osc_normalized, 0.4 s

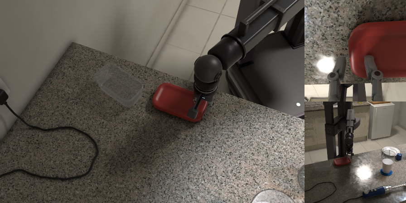R 348 -707 35, 0 1 -100, -71 -71 -1, 29. Camera 821 -1006 983, -50 14 -86, 35 93 -5

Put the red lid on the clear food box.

[0.000, 0.000, 0.000, 0.000, 0.000, 0.000, 0.80]
